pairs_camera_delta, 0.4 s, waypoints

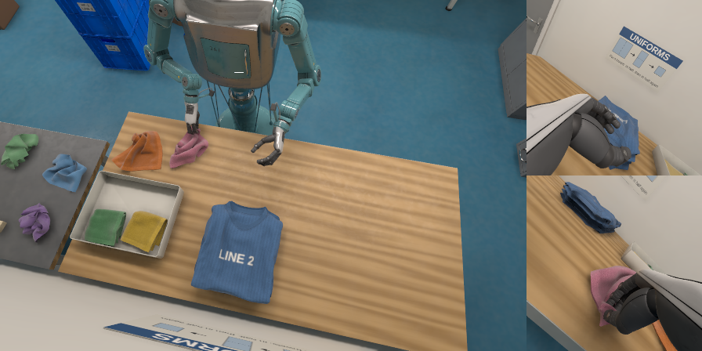R -320 -221 1350, -2 48 88, -20 86 -48, 3, tips 17 42 122, 22 59 124, 5 60 124. L -22 -77 1091, -86 50 8, -45 -83 33, 36, tips 15 -22 125, 21 -72 126, 4 -73 125. Base. Camera 1982, -1 -37 -93

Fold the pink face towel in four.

R: position x=+2 y=-3 z=-37 rotation rx=+0.0 ry=-0.1 rz=+0.1 grip=-3 thumb thumb_x=+2 thumb_y=+24 thumb_z=-12 index index_x=-2 index_y=-17 index_z=-7 middle middle_x=+0 middle_y=-10 middle_z=-4 | L: grip=+1 thumb thumb_x=+0 thumb_y=+0 thumb_z=+0 index index_x=+0 index_y=+0 index_z=+0 middle middle_x=+0 middle_y=+1 middle_z=-1 | base forward=+0 left=+0 turn_left=+0.0
